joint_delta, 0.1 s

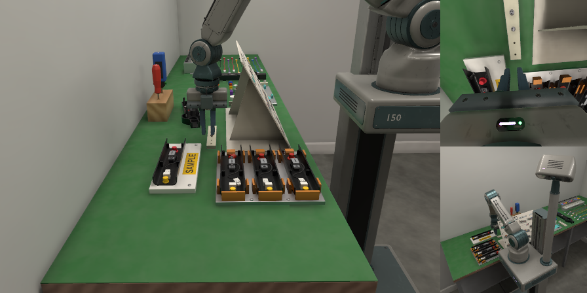R joints 82 52 -18 100 27 32 63, 16 -520 67, 0 0 -100, -1 100 0, 15. Torso joints 612. Base. Camera 995 -457 446, -91 -3 -40, -2 100 -1

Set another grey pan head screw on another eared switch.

R554503501492496504452500 B500500500
